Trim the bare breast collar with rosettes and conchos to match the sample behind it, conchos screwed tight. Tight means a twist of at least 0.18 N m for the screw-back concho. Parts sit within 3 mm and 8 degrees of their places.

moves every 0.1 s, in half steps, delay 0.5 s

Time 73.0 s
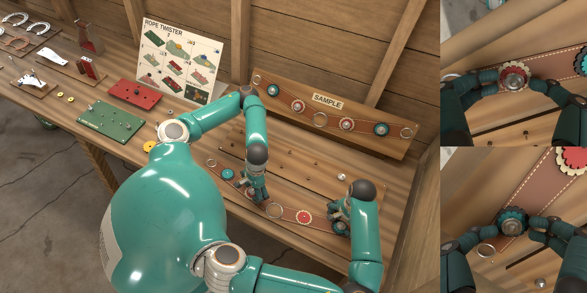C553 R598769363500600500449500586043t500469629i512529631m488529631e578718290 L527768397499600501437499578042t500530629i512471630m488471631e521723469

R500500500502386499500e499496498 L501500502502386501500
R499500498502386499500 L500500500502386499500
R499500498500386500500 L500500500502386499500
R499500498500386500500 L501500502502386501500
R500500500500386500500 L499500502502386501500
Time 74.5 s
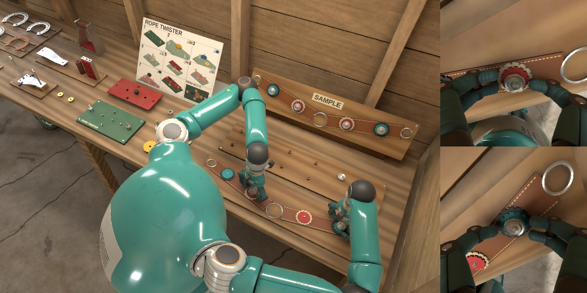C553 R597769362500600500554500416043t500469629i512529631m488529631e578719289 L527769397500600500567500426042t500530629i512471630m488471631e520713471

R501500502500386500500 L498500499502384501500
R501500502502386499500 L499500498502386501500e499482496
R500500500502386499500t500508500i500492500m500492500 L500500500502386501500t500490500i500507500m500508499
R500500500500386500500t500513500i500488500m500488500 L500500500502386501500t500486500i500512500m500512499
R501500502500408500500i500488500m500488500 L499500498502408499500i500512500m500512500
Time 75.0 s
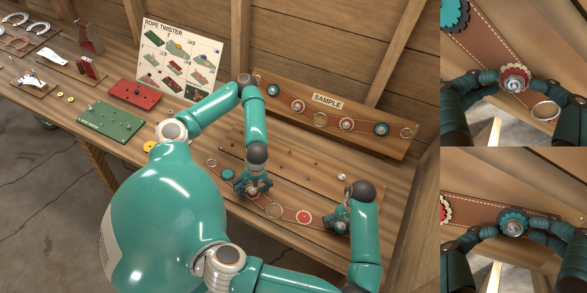C553 R598769362500600500600500507043t500469629i512529631m488529631e578720289 L527769397500600500597500522042t500530629i512471630m488471631e519710471

R501500502500452500500t500508500i500489500m500490500 L500500500502452499500t500492500i500511500m500511500
Rt500494500i500495500m500495500 Lt500503498i500499499m500500499
Rt500497499i500499499m500498499 L500502500t500497495i500501497m500503496
Rt500500498i500499498m500497498 Lt500492492i500505495m500507494
R501500498500522500500t500506498i500495498m500495498 L500500500500522500500t500492495m500507496
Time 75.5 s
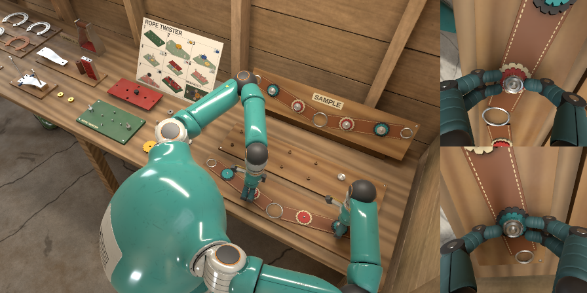C553 R598769362500600500544500590027t500477630i512522631m488521631e578721290 L526769397500600500529500596025t500521630i512479631m488479630e519706470

R499500498500566500500e499492496 L500500500498566499500t500492497i500507498m500509497
R501500498500600500500t500505498i500494498m500494498 L500500500498600499500t500492498
R499500496498612501500t500505498 L500500500498612501500i500508498m500510497e502506499
R499502496498614501500t500506498i500493497m500493497 L499500498498614501500t500490496i500509497m500511496
R497502497500614500500 L500500500498614499500t500488495i500510496m500512495
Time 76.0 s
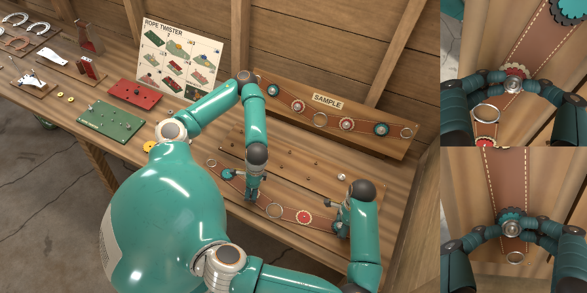C553 R598769363500600500534500594023t500476629i512515630m488516630e578721290 L527769397500600500519500598022t500520628i512482629m488480630e519705470

R497502497500614500500t500507497m500492496 L500502500498616499500t500488494i500510495m500512494
R496502499498614501500i500492496m500491496 L499502498498616501500t500486493i500511494m500513493
R496502499498614501500t500507497i500491496 L499502498498614501500e502512501
R494502500500614500500t500508496m500490495e499494498 L499502498498614501500
R494502500500614500500 L499502498498614499500
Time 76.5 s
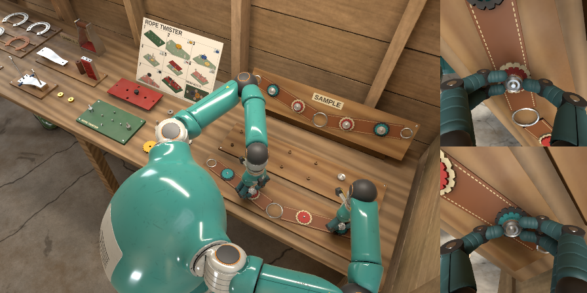C553 R598769362500600500596500528022t500477629i512515631m488516631e578720290 L527768397500600500590500543021t500521629i512483630m488481631e519708470

R494502502500614500500t500509496i500490495m500489494 L499502498498614499500
R495502504500614500500 L499502498498616501500
R495502504501612502500 L499500498498616501500e502506499
R495502505501612502500t500510495i500488494m500488493 L498500499498614501500
R495502505498614501500 L498500499498614499500
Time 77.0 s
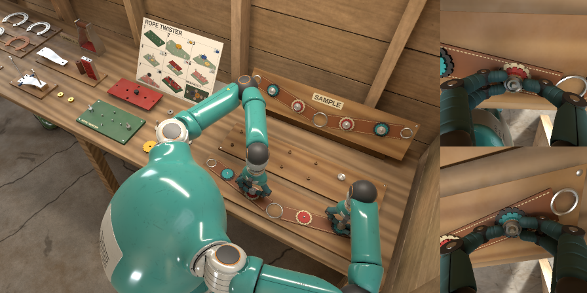C553 R598769362501600500571500429021t500477629i512516631m488516631e578720289 L527768397500600500581500442021t500521629i512483630m488481631e520712471

R496502507498614501500 L498500499498614499500
R498502507500614500500t500512495m500487493e501494504 L498500499498614501500
R498500507500614500500i500487493m500486492 L498500499498616501500e502506499
R500500506500614500500 L498500501498616501500
R500502506500614500500t500513494i500486492 L498500501498614499500
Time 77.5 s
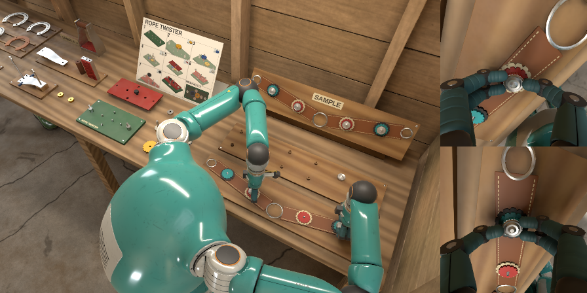C553 R598769361500600500473500404021t500478629i512516631m488516631e578719289 L528768397500600501489500401021t500521629i512484630m488481631e520715470

R502502506500614500500 L498500501498614499500
R502500506498612501500 L498500501498614499500
R504500505498614501500 L500500500498614501500t500489495i500510495m500511494e501504502
R504502505500614500500 L501500502498614501500t500490496i500509495
R503502503500614500500 L501500502498614499500
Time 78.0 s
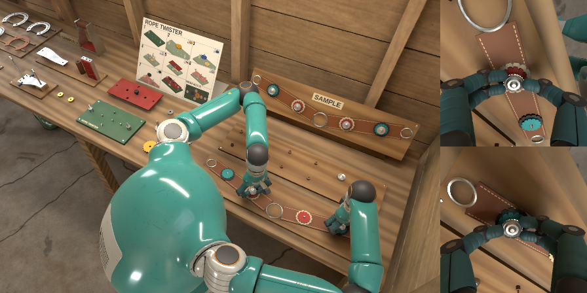C553 R597769362500600500403500477021t500478629i512516631m488516631e578718289 L527769397500600501407500462021t500521630i512484630m488481631e521718470

R505500503500614500500 L501500502498616499500t500488495i500510495m500512494
R504500501500614500500e499494498 L500500500498616499500t500488494i500511494m500513493
R504500501500594500500 L502500499498594499500t500486493i500512493m500514492
R502500499500550500500 L502500499498548501500
Lm500513493
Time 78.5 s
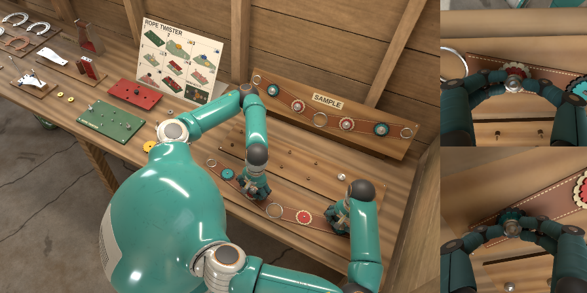C553 R597769362500600500432500573021t500478629i512515631m488516631e578718290 L527769397500600500422499562021t500521630i512484630m488481631e521721469

L502500499500504500500
hold
hold
R502500499t500507497i500492496m500492496
Rt500501500i500499500m500499500
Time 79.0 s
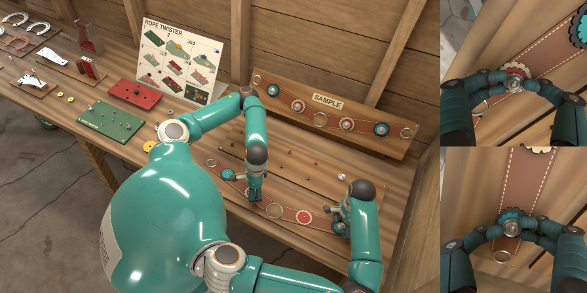C553 R597769363500600500500500600021t500477630i512515631m488516631e578718290 L526769397499600500484499599021t500521630i512483630m488482631e522724469

Rt500499500i500501500m500501500
Rt500497500i500503500m500503500
Rt500495500i500504500m500504500
Rt500493500i500510500m500509500
Rt500493500i500512499m500512499
Rt500496500m500509499
Rt500499500
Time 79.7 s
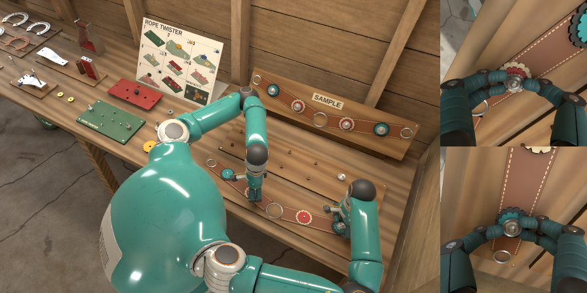C553 R598769362500600500500500600022t500477630i512516631m488516632e578718290 L526769397500600501485499599021t500521630i512483630m488482631e522724469

Ri500502500
hold
hold
hold
hold
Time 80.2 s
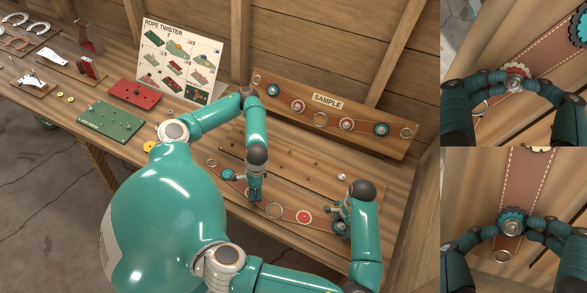C553 R598769362500600500500500600041t500469630i512527631m488527631e578718290 L526769397500600501485499599021t500521630i512483630m488482631e522724469

R500500500500478500500
R500500500500432500500
R500500500502398499500
R500500500502386501500
R500500500500384500500e500498500
R498502501500382500500
R498500501502382499500
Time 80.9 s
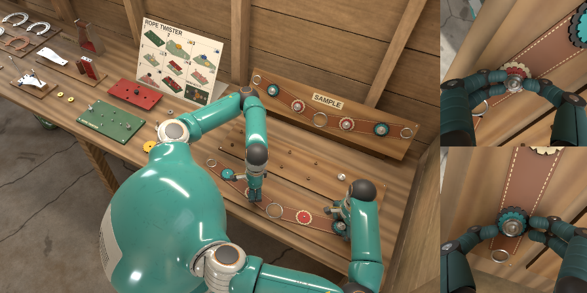C553 R598769362500600500487500599043t500470630i512529631m488529631e578718290 L526769397500600501485499599021t500521630i512483630m488482631e522724469

R500500500502384499500
R500500500500406500500t500509500i500492500m500492500
R500502500500450500500t500513500i500488500m500488500 Lt500486494i500513492
Rt500512500i500488500m500488500
Rt500508500i500489500
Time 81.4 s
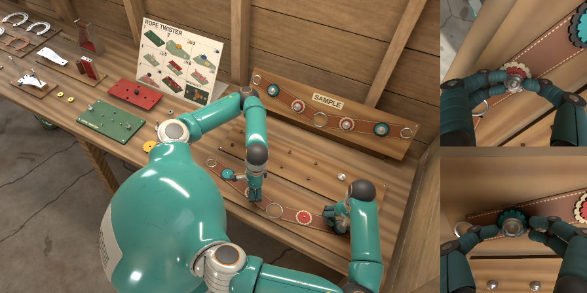C553 R597769362500600500407500536043t500470630i512529631m488529631e578718290 L526769397500600501485499599021t500521630i512483630m488482631e522724469

Rt500494499i500495500m500495500
Rt500497498i500497498m500499499
Rt500504495i500494496m500495497
R502502499500500500500t500512494i500490494m500491495
Rt500512494m500491495
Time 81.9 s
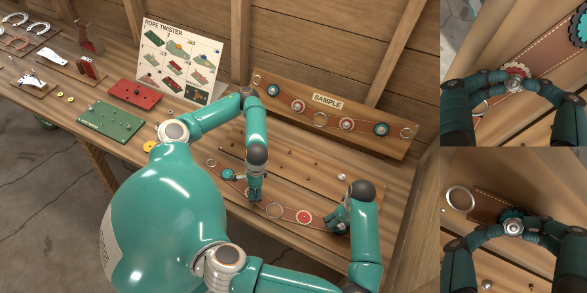C553 R598769362500600501402500482023t500479630i512519631m488518631e578719290 L526769397500600501485499599021t500521630i512483630m488482631e522724469

Rt500511496i500489495m500490496
Rt500512495i500487494m500489495
Rt500511496i500488495m500490496
Rt500512494i500487493m500488494
Rt500514493i500485492m500487493
Rt500515492
hold
R502502501500514500500
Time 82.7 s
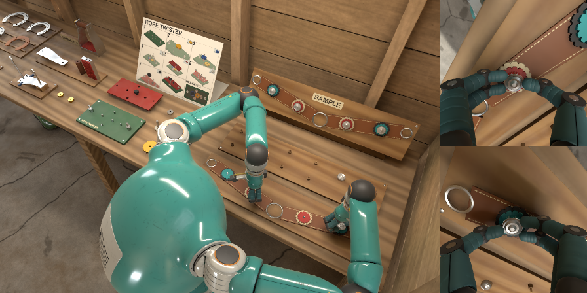C553 R597769362500600500402500482021t500478629i512517631m488515630e578719289 L526769397500600501485499599021t500521630i512483630m488482631e522724469

R502502501500540500500
R502502501500562500500
R502502501498570501500e501494504
R502502499498558501500
R502502499500532500500
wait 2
Rt500512495i500488494m500489495 Lt500489495i500511493m500510495
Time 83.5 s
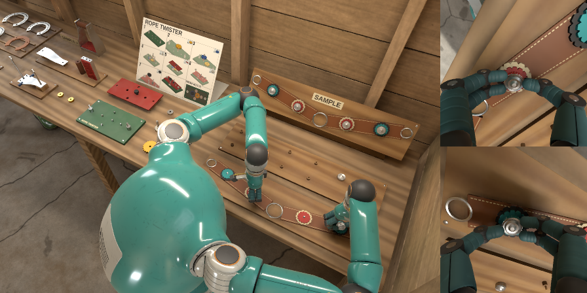C553 R597769362500600500400500508021t500478629i512517631m488515630e578719290 L526769397500600501485499599021t500521630i512484630m488482631e522724469

R502500499t500505498i500495498m500496498 L502498499t500496498i500504497m500504498
Rt500499500i500501500m500501500 Lt500501500i500499500m500499500
Rt500498500i500502500m500502500 Lt500502500i500498500m500498500
R502496501t500496500i500504500m500503500 L502494499t500504500i500496500m500496500
R501488502t500495500i500505500m500505500 L502488499t500505500i500495500m500495500
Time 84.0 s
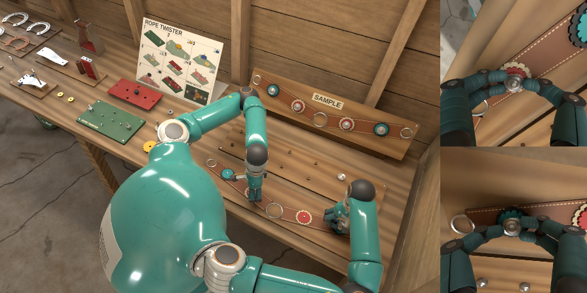C553 R597769362501600500406501533021t500478629i512516631m488515631e578718290 L526769397500600501485499599021t500521630i512484630m488482631e522724469

R498472501t500491501i500511499m500512500 L500474500t500508499i500490500m500491499e500476500
R498460499500498500500t500495501i500509499 L502464501500494500500t500506499
R496466495500488500500 L516466506500470500500t500503500m500495500
R490480488500476500500 L530478510500442500500i500497500
R486486481500462500500 L546486516502414499500
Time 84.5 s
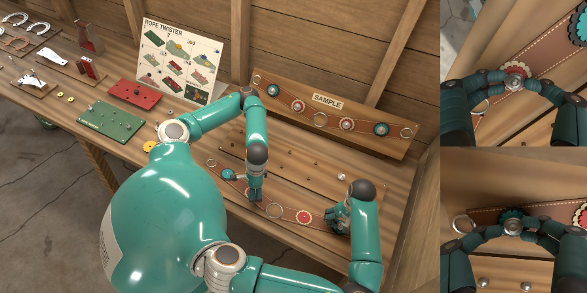C553 R598768362500600500406500534026t500475629i512519632m488517631e578718290 L527767397500600500485500599026t500524630i512481630m488480631e522723469

R482488474500450500500 L557492519502394501500
R477490469501440502500t500501500 L562494520502386501500t500500499e493478506
R474492468501436502500 L562496520502384499500
R476494467500436500500 L562496520502384499500
R476494467500436500500 L562498520502384499500
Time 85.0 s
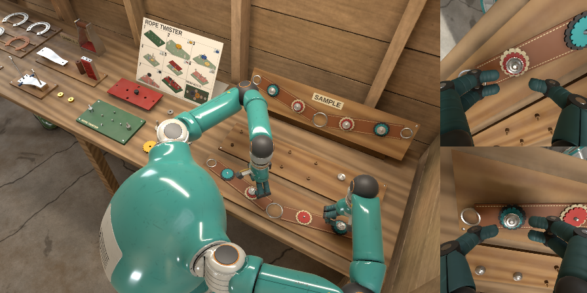C553 R596761361501600500403501522042t500470630i512529631m488528631e578715289 L531760398500600500456500590041t500530630i512472630m488472631e521717470

R476496467500436500500 L562498520502384499500
R476496467500436500500 L562498520502386499500
R476496467500434500500 L562498520502386499500e506486490
R476498467500434500500 L562500520502384499500e507484488
R476498467501436502500 L562500520502384499500
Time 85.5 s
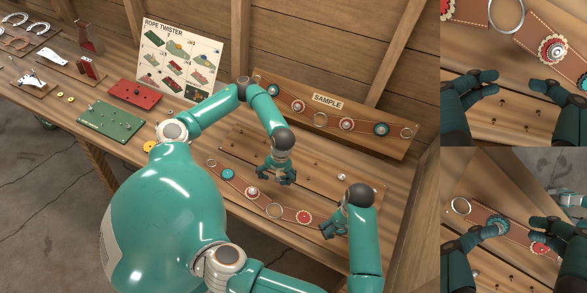C553 R590758352500600500406500466042t500470630i512529631m488529631e575714280 L548758404499600500400499505041t500530629i512472630m488472631e520713471

R476500467499436502500e478488467 L562500520502384499500
R476500467500434500500e475484470 L562502520502384499500
R474502468500434500500 L562502520502384499500
R474502468500436500500 L562504520502386501500
R476500467500436500500 L562500520504386499500
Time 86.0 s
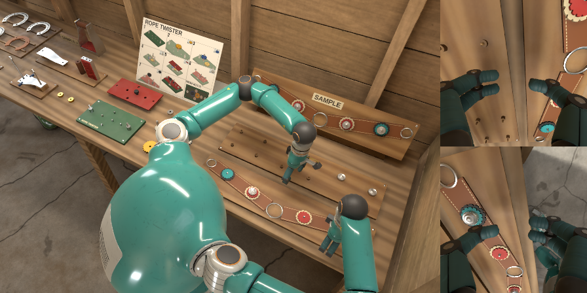C553 R583757343501600501442501418042t500470630i512529631m488529631e570712271 L564758410500600500449500414041t500530629i512472630m488472631e521710469

R479506469501438502500 L562504520504384499500
R480508472501444502500 L562504520502384499500
R483510478500456500500 L562506520502384499500
R487512485500468500500 L560508521502388499500
R495508491500484500500 L552512517502404499500
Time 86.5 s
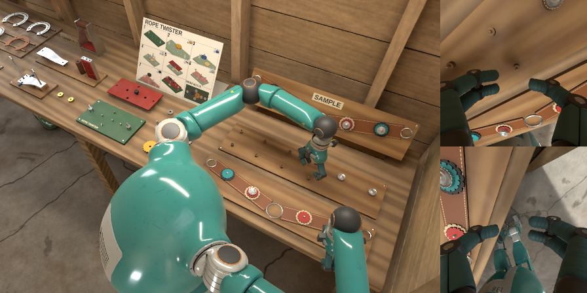C553 R577758334501600500499500400042t500470630i512529631m488529631e563709262 L581758416499600500552500415041t500530629i512472630m488472631e524709463

L541514513502426499500
R500500500 L523510508501458498500
L507502502501486498500
hold
hold
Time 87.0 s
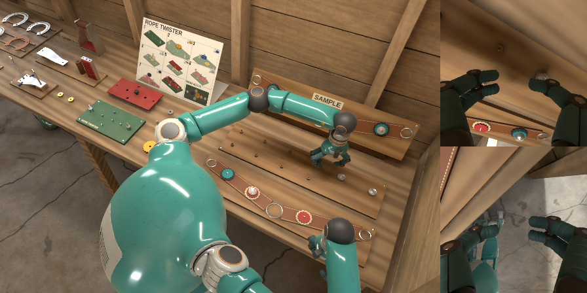C553 R572760328500600500540500408042t500470630i512529631m488529631e556707255 L597759422499600500600501504041t500530629i512472630m488472631e530709453

hold
B503495500
B507486500
B511479500
B513476500
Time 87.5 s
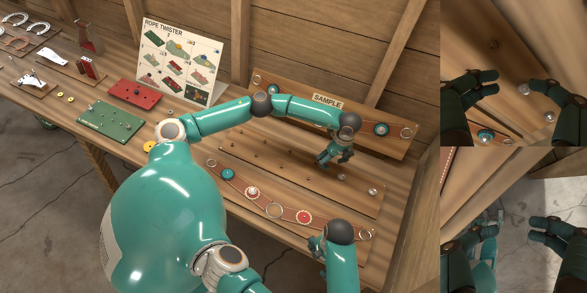C553 R572760328500600500540500409042t500470630i512529631m488529631e555706255 L601761423500600500595500530041t500530629i512472630m488472631e532710448

B511479500
B507487500
hold
hold
hold
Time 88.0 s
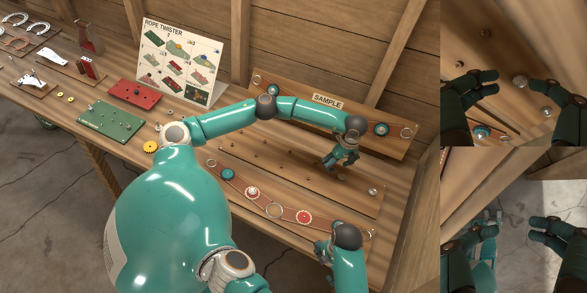C553 R578760323500600500540500408042t500470630i512529631m488529631e560706251 L606761419500600500595500530041t500530629i512472630m488472631e536710445

hold
hold
hold
hold
L498524501
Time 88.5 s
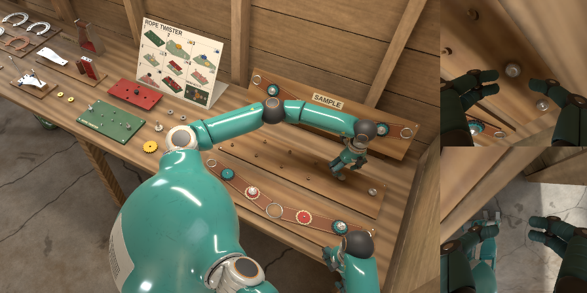C553 R582760320500600500540500408042t500470630i512529631m488529631e565706247 L610761416500600500595500530041t500530629i512472630m488472631e542710440

L498548501
L498550501
L500536500t500495500i500504500m500504500
L500522500t500487500i500512500m500512500
L500514500m500512500
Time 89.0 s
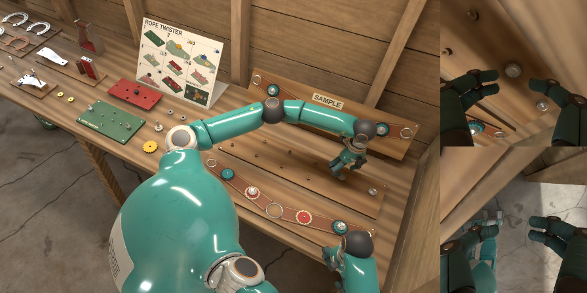C553 R582760320500600500540500408042t500470630i512529631m488529631e565706247 L610761416500600500596500530041t500530629i512472630m488472631e541710440

Lt500491500i500512500m500511500
Lt500506500i500505500m500500499
Lt500503499i500502499m500504498
L500500500t500496495i500505496m500507495
L500480500t500488493i500507495m500510495
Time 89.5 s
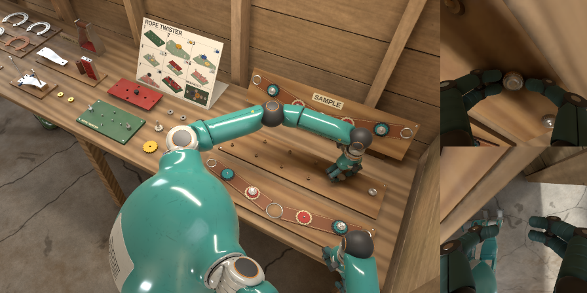C553 R582760320500600500540500408042t500470630i512529631m488529631e565706247 L610771416500600500595500530027t500523629i512478631m488478631e541715442

L498460499500498500500t500491496i500504498m500507497
L479458491500488500500t500489496i500507497m500510496
L453468480500476500500i500508497m500511496
L429476468498464501500t500489495i500509496m500512495
L412480460498454501500t500488494i500510495m500513494
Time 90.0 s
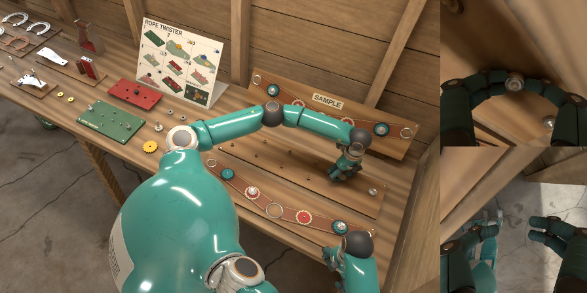C553 R582760320500600500540500408042t500470630i512529631m488529631e565706247 L610771416500600501596500530022t500522628i512485630m488483630e541716442

L405484458501448502500t500486493i500511494m500514493
L403486456501448502500t500485493i500512494m500515493
L402488454501448502500
L403490456499448502500m500515492
L403490456499448504500t500485492
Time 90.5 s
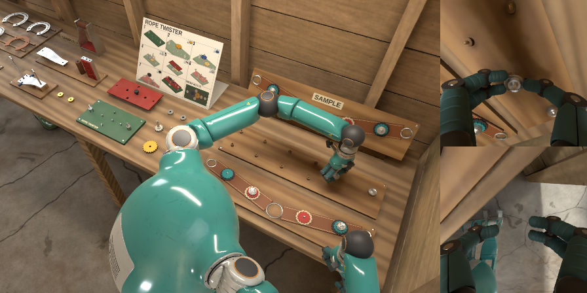C553 R582760320500600500540500408042t500470630i512529631m488529631e565706247 L599762410501600500587499549021t500521629i512484631m488482631e538710449

L403492456501448504500
L402496454501448502500
L405500458501450502500e499476496
L420506466501456502500
L441512473501466502500
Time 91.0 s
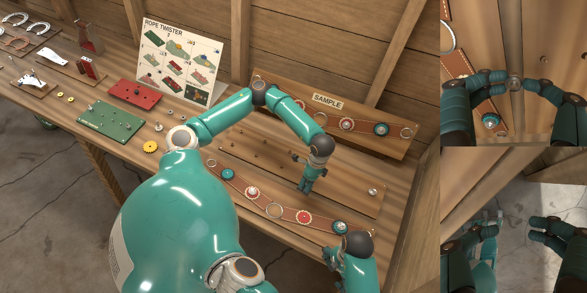C553 R582760320500600500540500408042t500470630i512529631m488529631e565706247 L573759398501600500554499584021t500521629i512484631m488482632e532706458

L469510484499482502500
L490502494
hold
hold
B500501501
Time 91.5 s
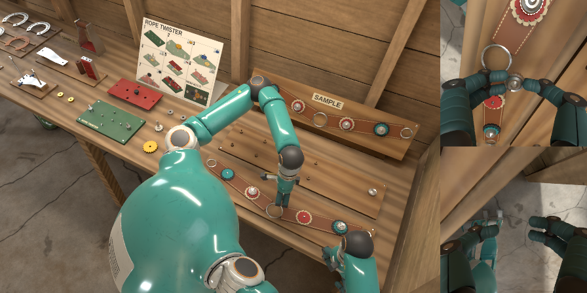C553 R582760320500600500540500408042t500470630i512529631m488529631e565706247 L550760387501600501514499599021t500521629i512484631m488482632e531701458

B498503509
B495508524
B491513541
L497500503 B488518554
B486521563
B485522567
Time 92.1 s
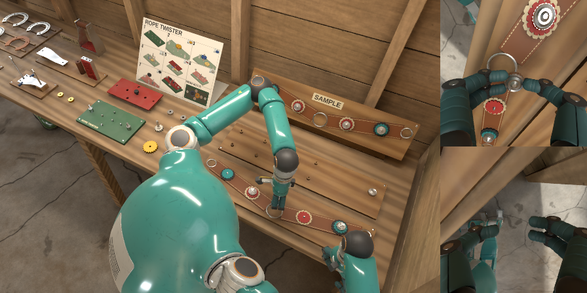C553 R582760320500600500540500408042t500470630i512529631m488529631e565706247 L547760385500600500509500600021t500521629i512484631m488482632e531701457

B486521565
B487518558
B490515547
B493510532
B497505515
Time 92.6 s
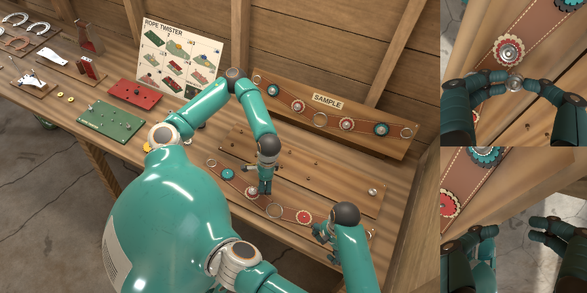C553 R578760344500600500554500416042t500470630i512529631m488529631e573706269 L533761403500600500493500600021t500521629i512484631m488482632e506701471

hold
hold
hold
hold
hold
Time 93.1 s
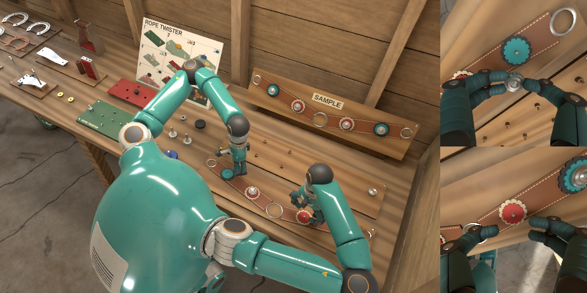C553 R567760372500600500570500428042t500470630i512529631m488529631e577706297 L511760420500600500473500596021t500521629i512484631m488482632e472701482

hold
hold
R524492510500506500500
R551486519500510500500
R575490529500516500500
